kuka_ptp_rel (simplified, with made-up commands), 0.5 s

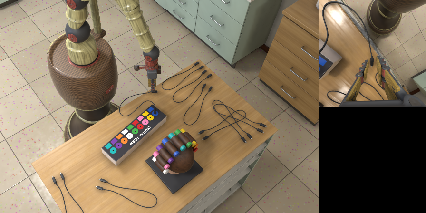R joints -15 9 32 117 1 19 -26, 430 113 902, 2 1 -100, -64 77 0, 24. Torso joints 260. Base. Camera 1104 -831 2437, -30 46 -83, 82 58 2

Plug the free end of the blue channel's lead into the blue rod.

PTP_REL {A1 0.31, A2 1.45, A3 0.80, A4 -0.74, A5 -0.13, A6 -1.44, A7 2.03}
